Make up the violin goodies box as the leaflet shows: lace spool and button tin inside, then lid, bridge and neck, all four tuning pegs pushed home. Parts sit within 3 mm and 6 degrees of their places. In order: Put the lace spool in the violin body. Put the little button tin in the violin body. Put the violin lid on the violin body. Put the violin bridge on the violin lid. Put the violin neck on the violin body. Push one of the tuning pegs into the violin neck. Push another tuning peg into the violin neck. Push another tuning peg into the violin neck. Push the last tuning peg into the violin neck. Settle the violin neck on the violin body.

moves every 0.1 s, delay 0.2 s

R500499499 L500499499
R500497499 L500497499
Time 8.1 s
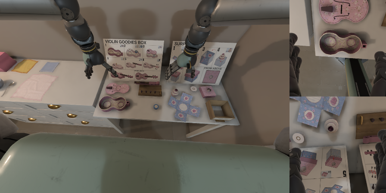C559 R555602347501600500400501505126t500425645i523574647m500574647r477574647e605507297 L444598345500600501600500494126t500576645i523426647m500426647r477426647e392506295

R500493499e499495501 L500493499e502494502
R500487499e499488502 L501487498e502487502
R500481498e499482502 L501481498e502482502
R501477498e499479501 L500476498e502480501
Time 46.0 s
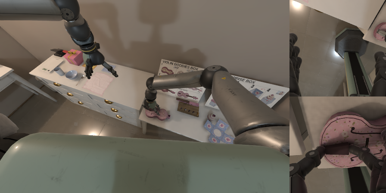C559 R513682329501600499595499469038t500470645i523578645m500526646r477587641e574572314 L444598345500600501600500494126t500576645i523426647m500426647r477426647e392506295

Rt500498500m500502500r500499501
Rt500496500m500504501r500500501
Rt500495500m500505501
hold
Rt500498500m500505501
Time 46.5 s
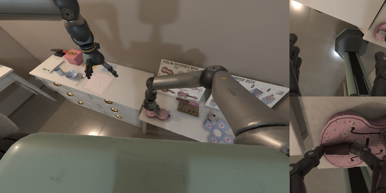C559 R513682329501600499595499469042t500467645i523578645m500527645r477588641e574572314 L444598345500600500600500494126t500576645i523426647m500426647r477426647e392506295

Rt500501500m500505501
Rm500505501
Rm500505501
hold
Rt500501500m500505502
R502496499t500503500i500525484m500499501r500516487
R502487499t500507500m500495501
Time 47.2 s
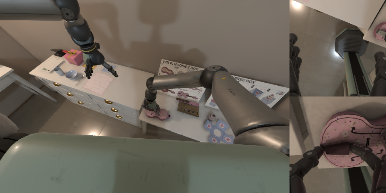C559 R513682329501600499595499469046t500466645i523578645m500529646r477586642e574572314 L444598345500600501600500494126t500576645i523426647m500426647r477426647e392506295

R507480499500505501500t500510500m500490500
R517478498501513501500t500512500m500488500
R530483496500522501500t500512500m500493500
R542489495500531501500t500505500m500495500
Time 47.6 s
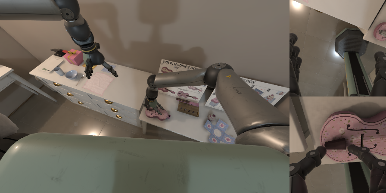C559 R514677329500600499594500466037t500471645i523601631m500525647r477596634e577569314 L444598345500600500600500494126t500576645i523426647m500426647r477426647e392506295

R549495495500537502500t500505500m500496500
R551499495500541502500t500504499i500499500m500493498r500504496
R550502495499544502500t500501500i500500499m500499500r500505496
R547502495499544503500t500502499m500497499
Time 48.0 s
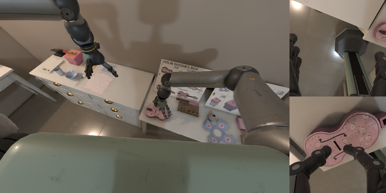C559 R533672327497600500565502424018t500481645i523602629m500516647r477598634e595568309 L444598345500600500600500494126t500576645i523426647m500426647r477426647e392506295

R546502495498544503500t500501500i500502498m500502501e539500472
R544501496498544503500i500502498r500503497
R543502496498544503500
R543502495497543503500r500502498
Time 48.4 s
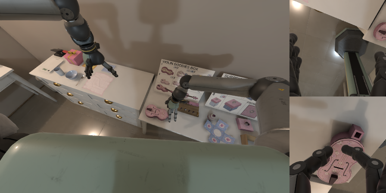C559 R553673326493600501504502400014t500483644i523598633m500514646r477601631e615569296 L444598345500600500600500494126t500576645i523426647m500426647r477426647e391506295

R542502495497543503500i500502498r500503497
R543501496497544503500
R543501496496543503500
R544502495496543504500
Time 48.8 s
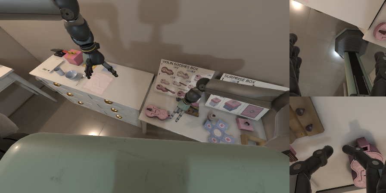C559 R569674324490599503448497414015t500483645i523597634m500516647r477600631e629569282 L444598345500600501600500494126t500576645i523426647m500426647r477426647e391506295

R547502495496544504500e518491472
R550502495495543504500
R549501496495540504500
R548502495495537503500
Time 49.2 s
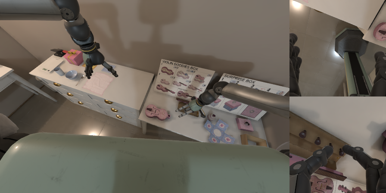C559 R591675323486599504405488473015t500483645i523596635m500516647r477600631e638566268 L444598345500600501600500494126t500576645i523426647m500426647r477426647e391506295

R542502495496530503500
R536501495497524502500
R524500497498515501500
R510499498
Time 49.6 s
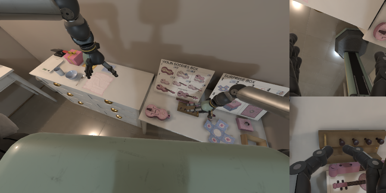C559 R611676321483598505405482524015t500483645i523596635m500516647r477600631e642564259 L444598345500600501600500494126t500576645i523426647m500426647r477426647e391506295

R501499499500501500500
hold
hold
hold
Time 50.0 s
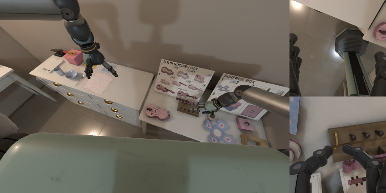C559 R616676321483598506407482533015t500483645i523596635m500516647r477600631e643563257 L444598345500600501600500494126t500576645i523426647m500426647r477426647e391506295

hold
R498499499
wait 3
R497509500
R496518502501499499500
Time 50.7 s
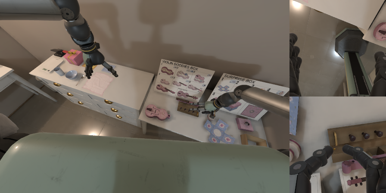C559 R615676321483598506407482533015t500483645i523596635m500516647r477600631e643563257 L444598345500600501600500494126t500576645i523426647m500426647r477426647e391506295

R497520501
R498516500
R499512499
R499508499
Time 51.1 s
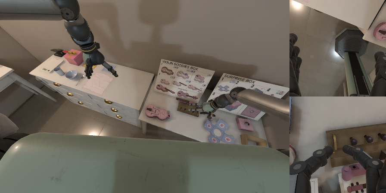C559 R614681322483598506407482532015t500483645i523596635m500516647r477600631e642567259 L444598345500600501600500494126t500576645i523426647m500426647r477426647e391506295

R500505498
R500501499
R499499500500500500500
hold
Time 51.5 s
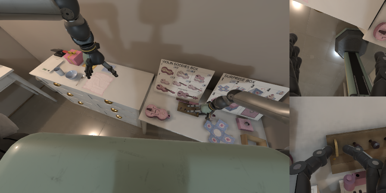C559 R614687321484598506407482532015t500483645i523596635m500516647r477600631e641569260 L444598345500600501600500494126t500576645i523426647m500426647r477426647e391506295

Rt500501500i500507494m500498500r500502498
R500498499t500504500m500495500
Rm500495500
Rt500504500m500495500
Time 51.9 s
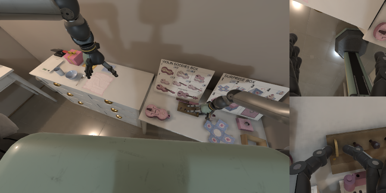C559 R614687322483598506407482532014t500483645i523596635m500515647r477600631e641569260 L444598345500600501600500494126t500576645i523426647m500426647r477426647e391506295

Rt500504500m500495500
Rt500504500m500495500
Rt500504501m500494500
Rt500499500m500498499
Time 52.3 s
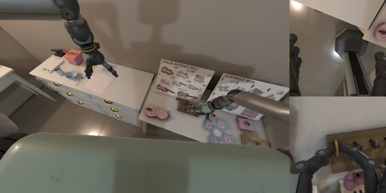C559 R614687322483598506407482532006t500487645i523600631m500510647r477600632e641569260 L444598345500600501600500494126t500576645i523426647m500426647r477426647e391506295

Rt500503499i500501499m500494497r500502498
Rt500506496i500498501m500489494r500499501
Rt500509496i500494504m500488494r500496503
Ri500493505r500494505
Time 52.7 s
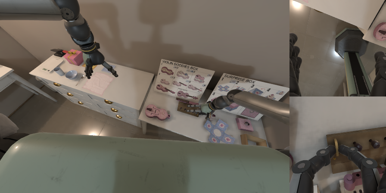C559 R614687322483598506407482532001t500488645i523601631m500507647r477599632e641569260 L444598345500600501600500494126t500576645i523426647m500426647r477426647e391506295

Ri500495504m500488495r500494505
Ri500498501r500493505
Rr500495503
R499498499
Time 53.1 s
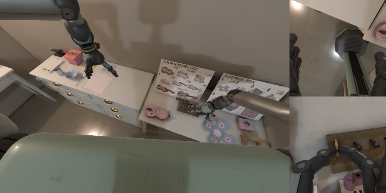C559 R614687322483598506407482532000t500489644i523590639m500506646r477595636e641569260 L444598345500600501600500494126t500576645i523426647m500426647r477426647e391506295

R499490499i500496502
R498481500i500494504r500503498
R491476500
R481474500500500501500i500496502
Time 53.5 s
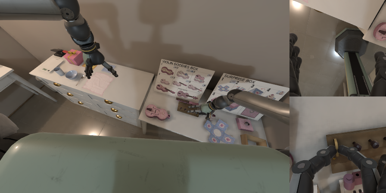C559 R614685322483598506407482532000t500489644i523589640m500506646r477585643e641568260 L444598345500600500600500494126t500576645i523426647m500426647r477426647e391506295

R464477500501500502500i500499500e500494505
R448483501501500502500
R440490502501499503500i500498501
R438495502501499504500
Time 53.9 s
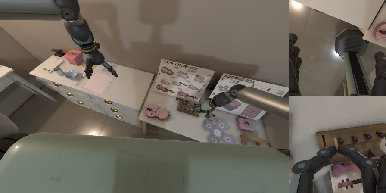C559 R605675322482598507407481532000t500489644i523582643m500506646r477585642e642564259 L444598345500600501600500494126t500576645i523426647m500426647r477426647e391506296

R437497501501500504500
R437498501501500504500
R436499501502499504500e480515528
R438499501502499503500
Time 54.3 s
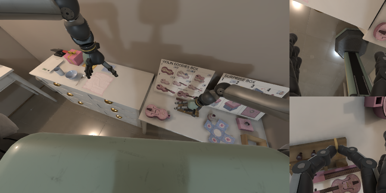C559 R579672323478597508408476531000t500489644i523581644m500506646r477585642e639568266 L444598345500600500600500494126t500576645i523426647m500426647r477426647e391506295

R438500501502500504500
R440502501501500504500
R445502501501500503500
R453502500501500502500
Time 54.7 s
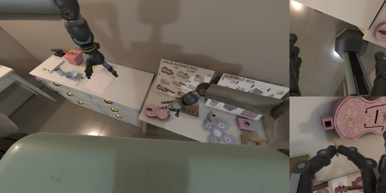C559 R552673324472596510409471530000t500489644i523581644m500506646r477585642e629576277 L444598345500600501600500494126t500576645i523426647m500426647r477426647e392506295

R461502500e476510519
R470502500501500501500e480507516
R484501500
R495500499
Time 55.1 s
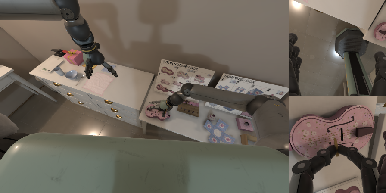C559 R531674324469595511410468529000t500489644i523581644m500506646r477586642e618583287 L444598345500600501600500494126t500576645i523426647m500426647r477426647e392506295

R500499499
hold
hold
hold
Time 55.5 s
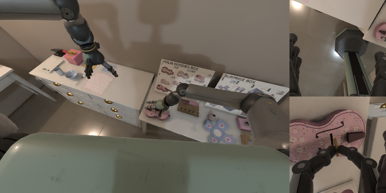C559 R526674325469594512410467529000t500489644i523581644m500506646r477586642e615584289 L444598345500600501600500494126t500576645i523426647m500426647r477426647e392506295

hold
R501499499
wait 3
R501505498501500501500
R500509497501500502500
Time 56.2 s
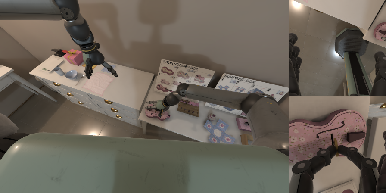C559 R526674324469594512410467529000t500489644i523581644m500506646r477586642e615584289 L444598345500600501600500494126t500576645i523426647m500426647r477426647e392506295

R500508497
R501505499500500501500
R500504499
R500502499
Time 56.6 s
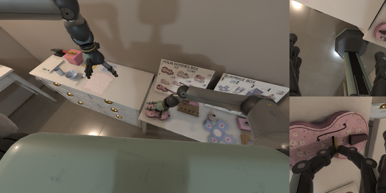C559 R526677324467594512411465529000t500489644i523581644m500506646r477586642e616585287 L444598345500600501600500494126t500576645i523426647m500426647r477426647e392506295

R501501499
hold
R502500498
R503500498
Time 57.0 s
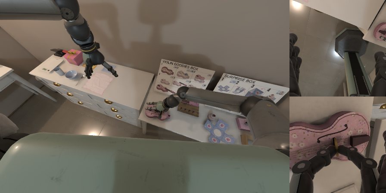C559 R526678324467594512411465529000t500489644i523581644m500506646r477586642e616586287 L444598345500600501600500494126t500576645i523426647m500426647r477426647e392506295

hold
R502500499
R500500499499499497500
R499500499498500494500
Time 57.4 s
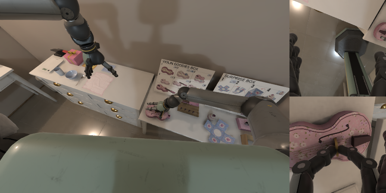C559 R527679324467594512411465529000t500489644i523581644m500506646r477586642e616586286 L444598345500600501600500494126t500576645i523426647m500426647r477426647e392506295

R497500500498500493500
R496500500497500492500
R497500500497500492500
R497499500498500493500
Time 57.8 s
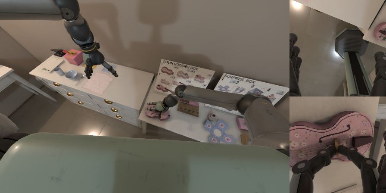C559 R527679324473596510409471529000t500489644i523581644m500506646r477586642e612586290 L444598345500600501600500494126t500576645i523426647m500426647r477426647e392506295

R497500500498500494500
R497500500499500495500
R498501500
R499502499500500499500
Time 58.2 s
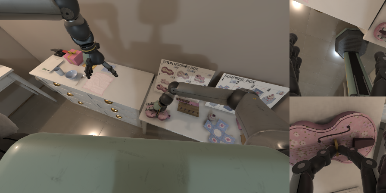C559 R526679324483598507407481530000t500489644i523581644m500506646r477586642e605586296 L444598345500600500600500494126t500576645i523426647m500426647r477426647e392506295

hold
hold
R501500499
hold
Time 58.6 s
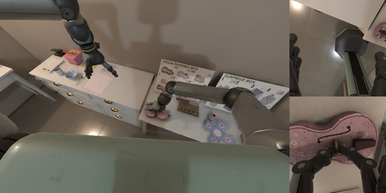C559 R525680324486599506406485531000t500489644i523581644m500506646r477586642e602586297 L444598345500600501600500494126t500576645i523426647m500426647r477426647e392506295

Rt500507497i500499500m500491496r500502499
Rt500503499m500497499r500501500
Rt500499500i500501500m500501500
Ri500501500
Rt500499500
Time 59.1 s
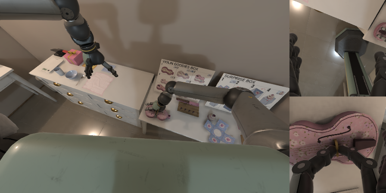C559 R525680324486599506406485530000t500489644i523579645m500507647r477587641e602586297 L444598345500600501600500494126t500576645i523426647m500426647r477426647e392506295

Rt500498500m500500499
Rt500497500i500501499m500503500r500502499
Rt500493500i500507496m500508500r500506496
Ri500512492r500510493
